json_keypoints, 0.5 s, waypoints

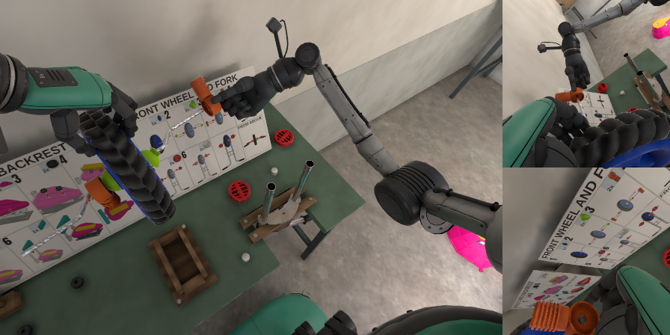R 592 -100 366, 5 100 0, 45 -2 -89, 22, tips 14 21 124, 14 72 125, 7 45 63, -10 43 56, -22 42 51. L 518 121 468, 7 0 -100, -13 99 -1, 44, tips 15 -17 125, 21 -76 126, 4 -76 125, -12 -75 122, -28 -71 109. Base. Camera 192 106 804, 42 -34 -84, -57 -82 5
{"right": {"points": [585.4, -219.7, 365.9, 582.5, -99.4, 384.6, 601.3, -100.4, 347.2], "thumb": [13.5, 21.4, 124.3], "index": [14.3, 71.6, 125.4], "middle": [6.6, 44.7, 62.7], "ring": [-10.4, 43.3, 55.5], "little": [-22.0, 41.9, 51.0]}, "left": {"points": [509.1, 121.3, 587.6, 513.5, 152.5, 467.5, 522.0, 89.0, 468.4], "thumb": [15.1, -16.8, 124.6], "index": [20.9, -75.8, 125.5], "middle": [4.1, -76.1, 125.3], "ring": [-12.0, -75.4, 122.3], "little": [-27.8, -70.7, 109.3]}, "base": [0.0, 0.0, 0.000]}

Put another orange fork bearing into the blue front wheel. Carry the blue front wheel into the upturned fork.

{"right": {"points": [584.6, -204.3, 368.5, 584.3, -84.2, 380.8, 596.2, -84.7, 357.1], "thumb": [14.0, 39.3, 120.4], "index": [16.9, 53.6, 121.3], "middle": [6.6, 45.0, 63.4], "ring": [-10.6, 43.7, 55.3], "little": [-21.5, 41.8, 51.0]}, "left": {"points": [507.9, 121.0, 589.7, 513.6, 144.9, 469.7, 520.1, 96.0, 470.4], "thumb": [16.9, -63.8, 105.6], "index": [20.2, -48.2, 117.6], "middle": [4.6, -59.3, 119.5], "ring": [-11.6, -68.8, 121.2], "little": [-27.7, -70.6, 109.3]}, "base": [0.0, 0.1, 0.000]}
